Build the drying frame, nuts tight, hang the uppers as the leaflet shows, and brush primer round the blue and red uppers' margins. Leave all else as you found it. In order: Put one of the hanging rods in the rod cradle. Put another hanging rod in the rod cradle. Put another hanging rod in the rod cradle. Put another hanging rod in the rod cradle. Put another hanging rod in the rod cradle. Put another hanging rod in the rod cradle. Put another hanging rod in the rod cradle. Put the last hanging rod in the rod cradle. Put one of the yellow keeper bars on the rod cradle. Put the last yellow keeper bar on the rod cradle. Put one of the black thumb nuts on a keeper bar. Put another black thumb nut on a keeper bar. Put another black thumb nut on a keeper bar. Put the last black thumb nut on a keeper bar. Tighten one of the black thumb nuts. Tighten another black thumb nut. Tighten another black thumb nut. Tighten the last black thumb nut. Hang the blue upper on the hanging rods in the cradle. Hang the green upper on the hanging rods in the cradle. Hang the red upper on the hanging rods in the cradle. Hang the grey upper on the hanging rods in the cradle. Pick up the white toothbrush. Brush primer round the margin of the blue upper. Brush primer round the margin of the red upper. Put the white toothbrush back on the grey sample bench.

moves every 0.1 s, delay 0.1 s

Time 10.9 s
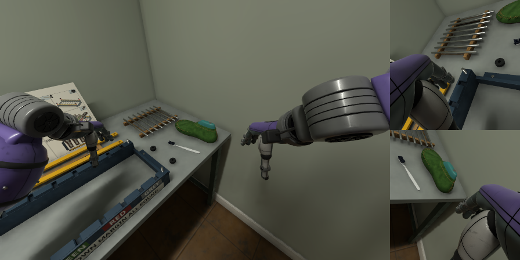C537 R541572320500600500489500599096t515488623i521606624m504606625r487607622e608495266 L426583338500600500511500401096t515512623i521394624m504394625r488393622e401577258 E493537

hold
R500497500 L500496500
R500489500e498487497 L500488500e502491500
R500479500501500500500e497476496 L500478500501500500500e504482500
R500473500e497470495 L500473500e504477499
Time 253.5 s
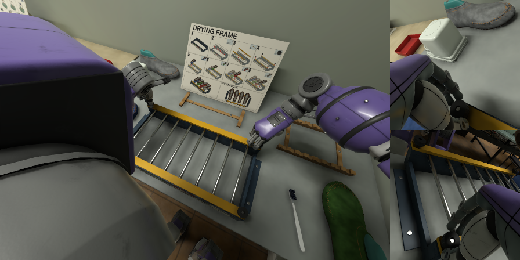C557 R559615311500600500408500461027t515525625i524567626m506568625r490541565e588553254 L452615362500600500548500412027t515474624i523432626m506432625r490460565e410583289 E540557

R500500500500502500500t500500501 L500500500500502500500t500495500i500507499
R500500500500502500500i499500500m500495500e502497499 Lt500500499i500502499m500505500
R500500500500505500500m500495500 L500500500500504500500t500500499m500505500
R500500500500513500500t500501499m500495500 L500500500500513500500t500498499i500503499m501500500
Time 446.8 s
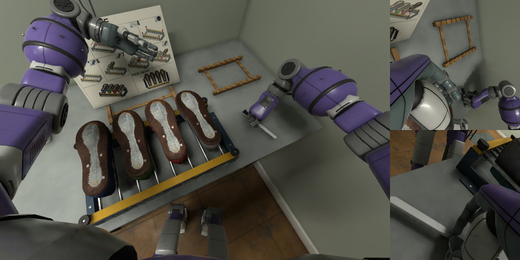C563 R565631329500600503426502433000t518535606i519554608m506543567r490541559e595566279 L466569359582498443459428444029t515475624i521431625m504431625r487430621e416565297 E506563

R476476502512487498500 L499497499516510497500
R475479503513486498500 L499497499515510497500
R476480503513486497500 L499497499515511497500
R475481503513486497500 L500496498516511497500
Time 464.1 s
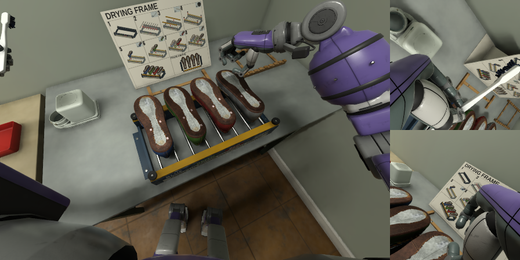C563 R528580346462592498424469557013t517527607i517567608m506544574r490540566e598568274 L388555331594509534519406472000t516462624i522447625m503448625r488450621e379554244 E506563

R516505503488513508500 L490519494486489494500e500500492
R516505503488513508500 L490519493486489494500
R517506503489513508500 L490520492485489494500
R518505503489514508500 L490521492485489495500
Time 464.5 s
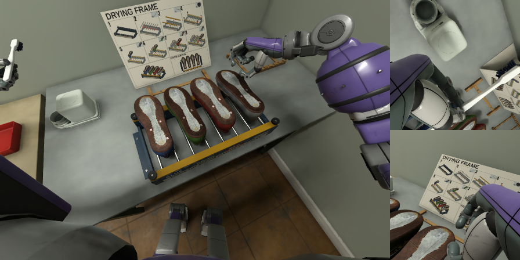C563 R535583347450586491440473576013t517527607i517567608m506544574r490540566e600569270 L384564329588509547513401496000t516462624i522447625m504448625r488450621e379554241 E506563

R520506503488514508500 L490522491485489495500
R520506503489513508500 L490522490485489495500
R520506503489513508500 L490522490485489495500
R520506503489514508500 L490523490485489495500
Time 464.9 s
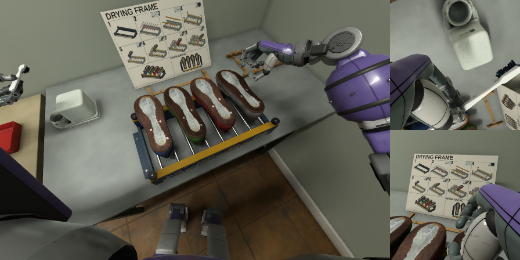C563 R543585349437577488460481590013t517527607i517567608m506544574r490540566e603570265 L379574325580515558503402520000t516462624i522447625m504448625r488450621e379555238 E506563

R521506503489514508500 L490526490485489495500
R521506503489513508500 L490531490485489495500
R521506503489513509500 L492539491487490496500
R521506503489513508500e508497489 L493545493490492497500i497524487r500504498
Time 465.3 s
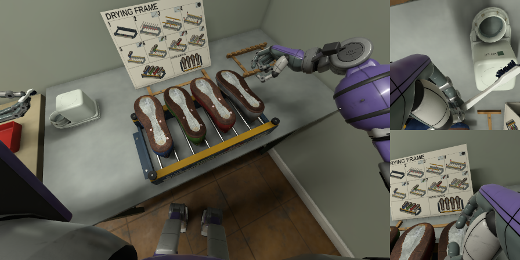C563 R551587350426567490481493598013t517527607i517567608m506544574r490540566e606571260 L374586321571522567491409540000t516462624i522447625m504448625r488450621e380556237 E506563

R519506502490512507500e508496491 L496545496494495498500
R515504502492511506500 L498538499
R508503501496506504500 L500522500r501506497
R503501500499502501500 L500508500
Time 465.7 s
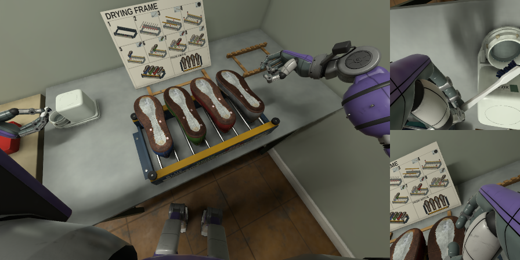C563 R558588351418558495498505600013t517527607i517567608m506544574r490540566e609570256 L373604320567526569486412546000t515462624i522447625m504448625r488449621e381560238 E506563

hold
R500500500
L500501500
L499511501499500499500
L497522503498501497500
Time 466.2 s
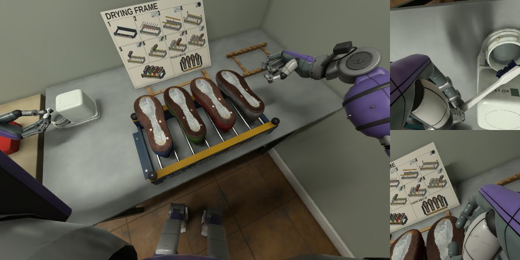C563 R559588351418557496499505600013t517527607i517567608m506544574r490540566e609570255 L373605320567526569486412546000t515462624i522447625m504448625r488450621e381560238 E506563

L497525503498501497500
L498522502499501498500
L499514501
L499507501
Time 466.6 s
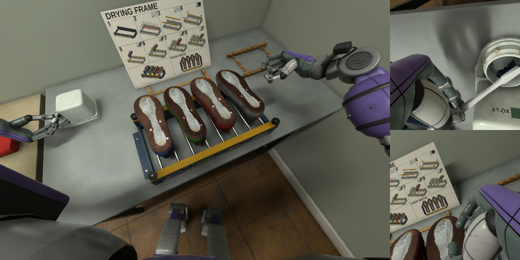C563 R559588351418557496499505600013t517527607i517567608m506544574r490540566e609570255 L372614321569525568484414548000t515462624i522447625m504448625r488450621e383563245 E506563

L499503500
L500499500
L501491499
L502482498
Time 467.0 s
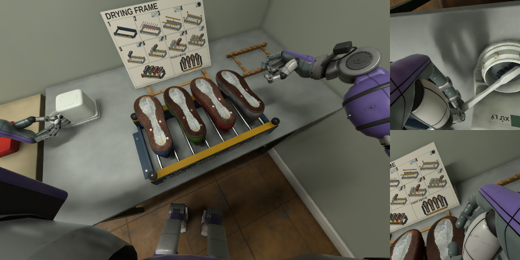C563 R559588351418557496498505600013t517527607i517567608m506544574r490540566e609570255 L372616321570525568484414548000t515462624i522447625m504448625r488450621e383563246 E506563

L502474498
L503471498
L502480498e495490492
L501493499
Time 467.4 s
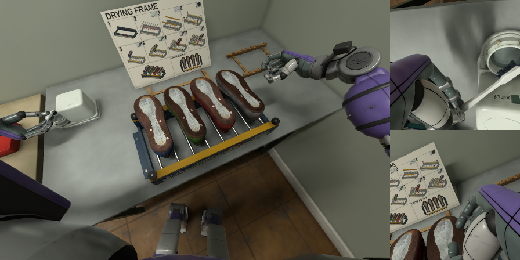C563 R559588351418557496498505600013t517527607i517567608m506544574r490540566e609570255 L372606320569525568484414548000t515462624i522447625m504448625r488450621e381560241 E506563

hold
hold
L494492494
L488482489
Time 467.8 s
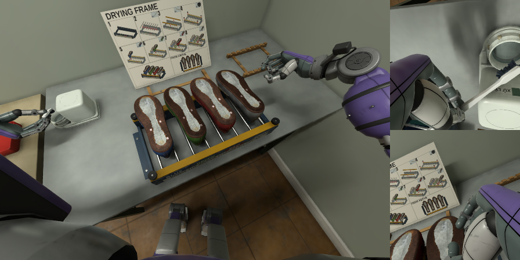C563 R559589351418557496498505600013t517527607i517567608m506544574r490540566e609570255 L373604320569525568484414548000t515462624i522447625m504448625r488450621e381559240 E506563

L489471489
L493463493
L497459497
L499459499
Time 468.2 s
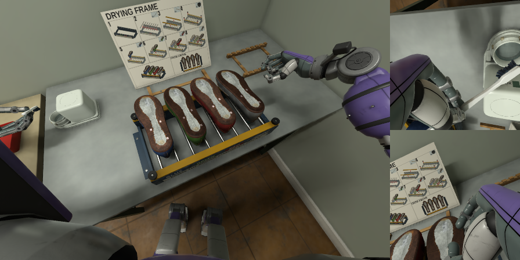C563 R559589351418557496498505600013t517527607i517567608m506544574r490540566e609570256 L369593316569525568484414548000t515462624i522447625m504448625r488450621e379555238 E506563

L500465500
L501474500
L501485501
L500495500
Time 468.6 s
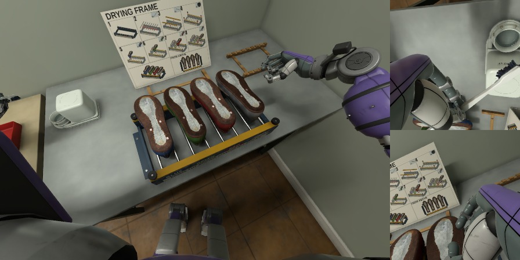C563 R559589351418557496498505600013t517527607i517567608m506544574r490540566e609570255 L368578316569525568484414548000t515462624i522447625m504448625r488450621e378551237 E506563

hold
hold
hold
B501497498
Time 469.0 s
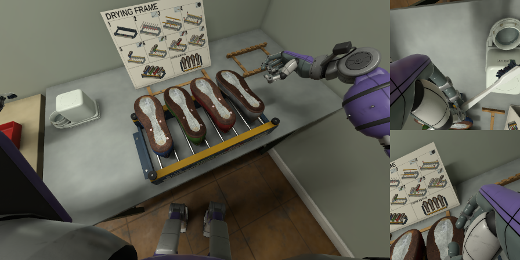C563 R559589351418557496498505600013t517527607i517567608m506544574r490540566e609570255 L368576316569525568484414548000t515462624i522447625m504448625r488450621e378550237 E506563

B501493494
B502488489
B503483485
B504478482
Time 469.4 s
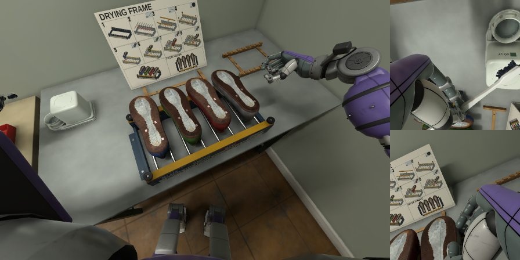C563 R559589351418558496499505600013t517527607i517567608m506544574r490540566e608570256 L368577316570525568484414548000t515462624i522447625m504448625r488450621e377550237 E506563

B504474478
B504470475
B504467472
B505465471
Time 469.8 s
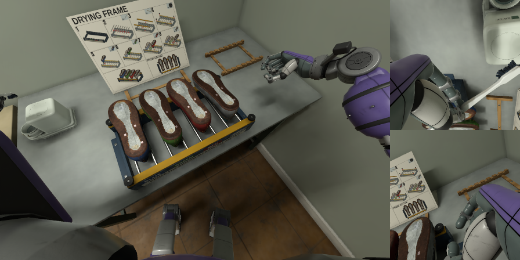C563 R559589351418558496499505600013t517527607i517567608m506544574r490540566e607570256 L368577316570525568484414548000t515462624i522447625m504448625r488450621e376550236 E506563

B505464469
B505463468
L500500500 B505463468
B506463468
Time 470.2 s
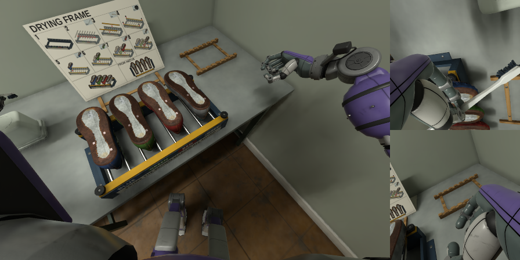C563 R559589351418557496499505600013t517527607i517567608m506544574r490540566e606570256 L368577316569525568484414548000t515462624i522447625m504448625r488450621e375550236 E506563

B506464469
B505466471
B504469473
B504471475
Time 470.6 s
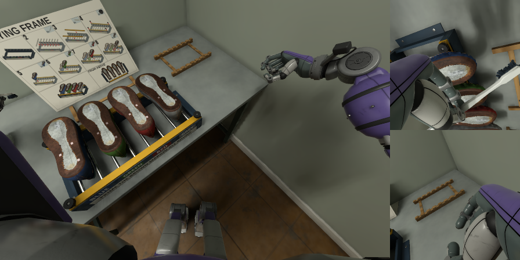C563 R558589351418557496498505600013t517527607i517567608m506544574r490540566e606570256 L368576316569525568484414548000t515462624i522447625m504448625r488450621e375550236 E506563

B504475478
B503479483
B503484486
B502489490
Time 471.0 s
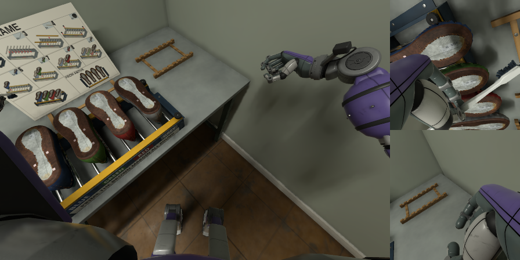C563 R558589351418557496498505600013t517527607i517567608m506544574r490540566e607570256 L368577316569525568484414548000t515462624i522447625m504448625r488450621e376550237 E506563

B501494495
hold
hold
hold
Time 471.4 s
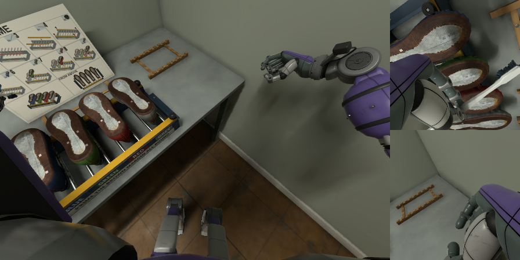C563 R558589351418557496498505600013t517527607i517567608m506544574r490540566e609570255 L368577316569525568484414548000t515462624i522447625m504448625r488450621e378550237 E506563

hold
hold
L500504490e501502490
L499508479499499500500e502503480
L499511470e504504472
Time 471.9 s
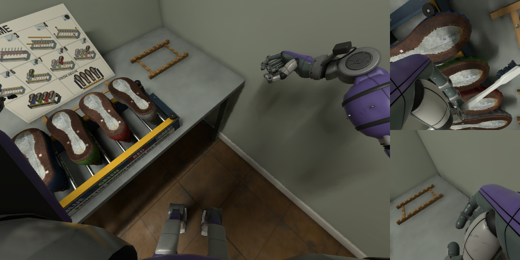C563 R558589351418557496498505600013t517527607i517567608m506544574r490540566e609570255 L368577314569525568484414548000t515462624i522447625m504448625r488450621e378551236 E506563

L499512466499499501500e504501469
L499512469e504498471
L499508476e503495478
L500505487499500500500
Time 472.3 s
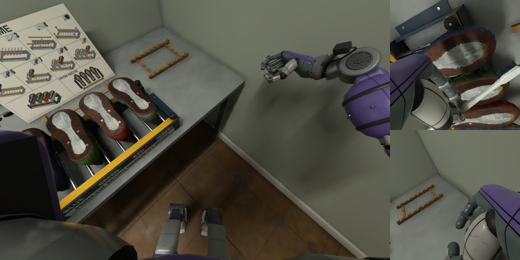C563 R559589351418557496498505600013t517527607i517567608m506544574r490540566e609570256 L368582301568526568484414549000t515462624i522447625m504448625r488450621e379551223 E506563

L500502496
hold
hold
hold
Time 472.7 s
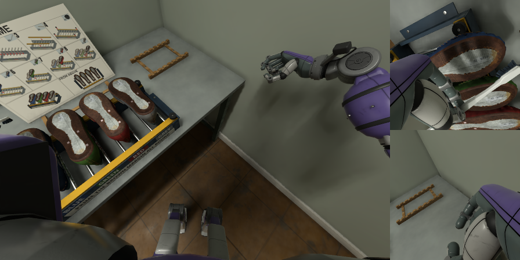C563 R559589351418557496498505600013t517527607i517567608m506544574r490540566e609570255 L368583298568527568484415550000t515462624i522447625m504448625r488450621e380550220 E506563

hold
L499505500
L499511499
L503517495t501464480i497525486
L507521491
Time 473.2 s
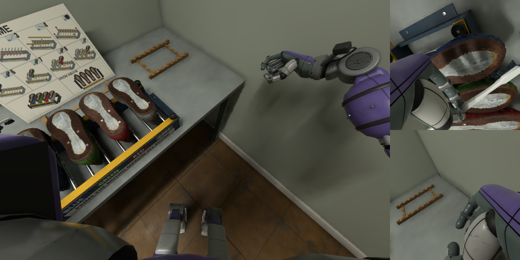C563 R559589351418557496498505600013t517527607i517567608m506544574r490540566e609570255 L367586298568527568484415550000t515462624i522447625m504448625r488450621e380551221 E506563

L509520488
L508516487500499500500
L502510488
L495505487500500500500
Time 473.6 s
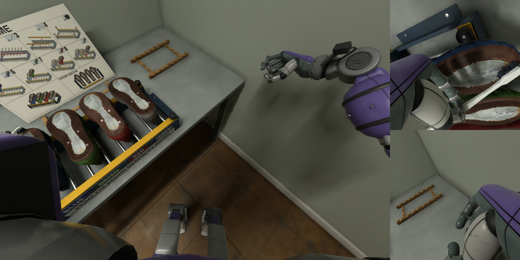C563 R559589351418557496498505600013t517527607i517567608m506544574r490540566e609570255 L371594293568527569483415549000t515462624i521448625m504448625r488449621e383555216 E506563

L493501485
L496498482
L500497478i498523487e504491482
L504496476e505488478
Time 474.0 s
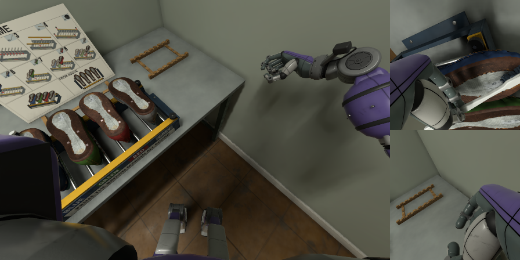C563 R559589351418557496498505600013t517527607i517567608m506544574r490540566e609570255 L369594287568527569484414549000t514463624i521448625m504447625r487447622e384555212 E506563

L508496477e507491478
L512496479e510498479
L517497480
L521498480
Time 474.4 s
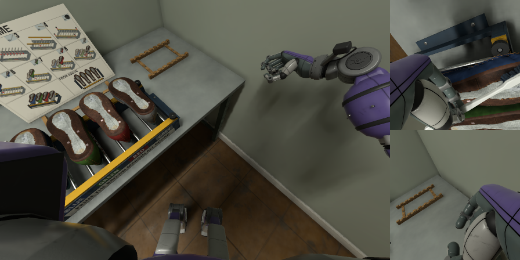C563 R559589351418557496498505600013t517527607i517567608m506544574r490540566e609570256 L372593277567527569484414549000t514462624i520448625m504447625r487447622e388552202 E506563

L525498481t503464481i499522488r502510495
L528498482
L528499484
L527500483
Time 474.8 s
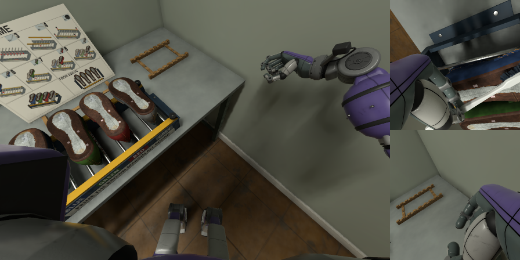C563 R559589351418557496498505600013t517527607i517567608m506544574r490540566e609570256 L382592269567527569484414549000t514462624i520448625m504447625r488447622e395553192 E506563

L526500481t504464481r501509496
L525499480
L524498477
L522497476
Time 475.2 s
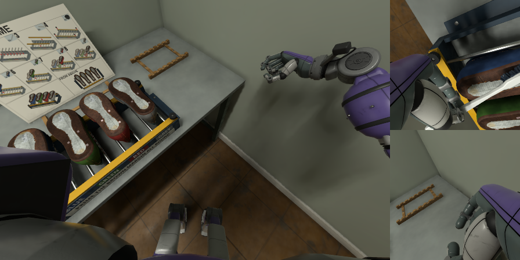C563 R559589351418557496498505600013t517527607i517567608m506544574r490540566e609570256 L393592261567527569484414549000t514463624i520449625m504447625r488447622e405554182 E506563

L521497476
L521497478
L519497483
L516498488
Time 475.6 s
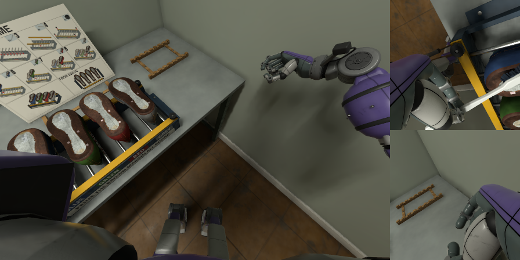C563 R559589351418557496498505600013t517527607i517567608m506544574r490540566e609570256 L403590251567527569484414549000t514463624i520449625m504447625r488447622e416552174 E506563

L514499492
L513499495
L513499498
L513497500r502510495
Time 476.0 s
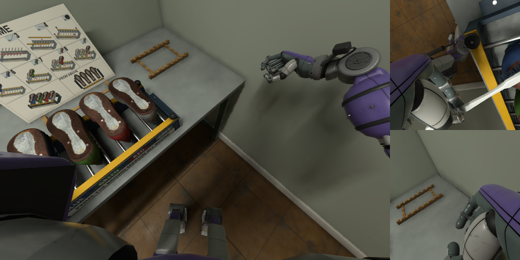C563 R559589351418557496498505600013t517527607i517567608m506544574r490540566e609570256 L409590247567527569484414549000t514462624i520448625m504447625r488447622e422550170 E506563

L510484500e505494496
L505471498e501490497
L502475498t504464480r500506497e500490497
L498486502r500503498e495493500
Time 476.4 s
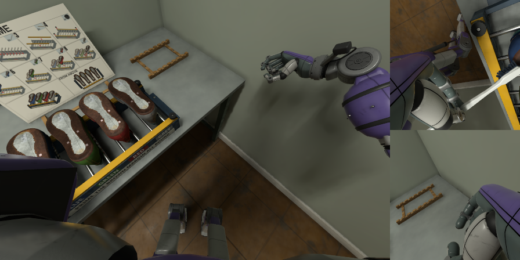C563 R559589351418557496499506600013t517527607i517567608m506544574r490540566e609570255 L413583247567527569484415550000t516462624i520448625m504448624r489450620e425547168 E506563

L485493515e478504511
L472496527e462508521
L466500533e457509527
L466503534e458505530
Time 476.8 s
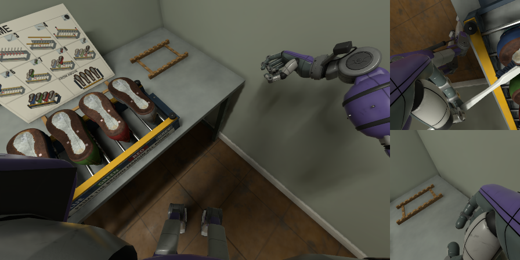C563 R559588351418557496498505600013t517527607i517567608m506544574r490540566e609570256 L407578252568527569484415550000t516462624i520447625m504448624r489449620e416548172 E506563

L466505534
L466505534
L466505535
L467505534
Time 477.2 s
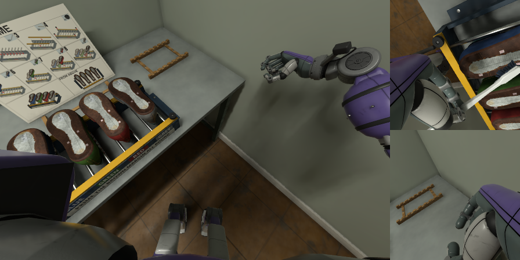C563 R559589351418557496498505600013t517527607i517567608m506544574r490540566e609570256 L393580267568527568483415550000t516462624i520447625m504448624r489449620e399549186 E506563

L466505534
L467504533
L466504534
L467505533
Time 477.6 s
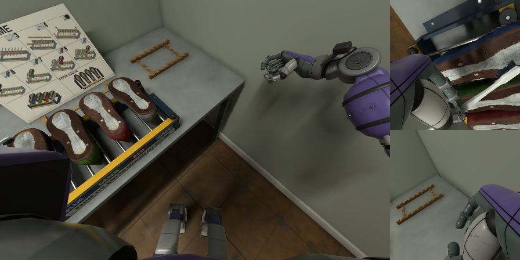C563 R559589351418557496498505600013t517527607i517567608m506544574r490540566e609570255 L378582282568526568483415550000t516462624i520447625m504448624r489449620e387548201 E506563

L471508528
L478512522
L491517508
L503521495
